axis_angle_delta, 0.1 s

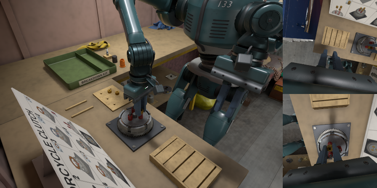R 463 11 92, 0 -1 -100, 99 15 0, 18. L 405 258 218, 26 0 -97, 1 -100 0, 18. Base. Camera 784 379 515, -54 -61 -58, -74 67 -1

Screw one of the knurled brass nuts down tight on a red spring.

right position: 0.1 -0.1 0.1; rotation: -0.01 -0.01 1.00 19.3; gripper: 2.8
left position: 0.0 0.0 0.0
base: 0.0 0.0 0.0
